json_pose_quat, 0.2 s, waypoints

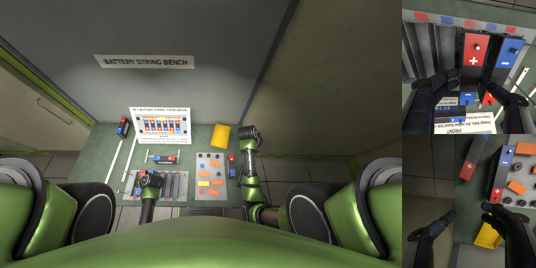R 434 -293 1052, 0 0 -100, -17 99 0, 44, tips 0 -31 145, 12 30 147, -12 30 147. L 255 323 964, 17 11 -98, 0 99 12, 36, tips 0 27 145, 12 -26 147, -12 -26 147. Base. Head 0 60. Camera 98 0 1834, 50 0 -87, 0 -100 0
{"right": {"position": [0.434, -0.293, 1.052], "rotation": [0.000, 0.085, -0.996, -0.001], "gripper": 0.044, "thumb": [0.000, -0.031, 0.145], "index": [0.012, 0.030, 0.147], "middle": [-0.012, 0.030, 0.147]}, "left": {"position": [0.255, 0.323, 0.964], "rotation": [0.085, 0.005, 0.995, 0.057], "gripper": 0.036, "thumb": [0.000, 0.027, 0.145], "index": [0.012, -0.026, 0.147], "middle": [-0.012, -0.026, 0.147]}, "base": [0.000, 0.000, 0.000], "head": [-0.001, 1.048]}

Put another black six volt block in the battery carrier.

{"right": {"position": [0.433, -0.293, 1.053], "thumb": [0.000, -0.031, 0.146], "index": [0.012, 0.029, 0.147], "middle": [-0.012, 0.029, 0.147]}, "left": {"position": [0.258, 0.326, 0.997], "rotation": [0.083, -0.029, 0.994, 0.060], "gripper": 0.044, "thumb": [0.000, 0.032, 0.145], "index": [0.012, -0.030, 0.147], "middle": [-0.012, -0.029, 0.147]}, "head": [-0.002, 1.046]}
